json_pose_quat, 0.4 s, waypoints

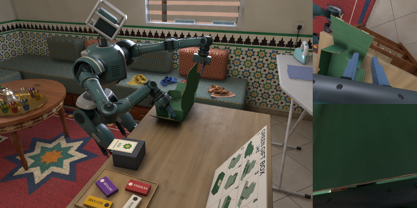R 527 -121 42, 71 -4 -71, 5 100 0, 2. L 571 220 171, -15 -11 -98, 97 19 -17, 28. Base. Camera 893 -1221 725, -35 81 -47, 92 39 -2
{"right": {"position": [0.527, -0.121, 0.042], "rotation": [0.382, 0.021, 0.924, -0.010], "gripper": 0.002}, "left": {"position": [0.571, 0.220, 0.171], "rotation": [0.023, -0.629, -0.772, 0.092], "gripper": 0.028}, "base": [0.000, 0.000, 0.000]}

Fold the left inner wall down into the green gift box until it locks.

{"right": {"position": [0.527, -0.121, 0.039], "rotation": [0.385, 0.021, 0.923, -0.012], "gripper": 0.000}, "left": {"position": [0.543, 0.247, 0.163], "rotation": [0.016, -0.451, -0.865, 0.220], "gripper": 0.022}}
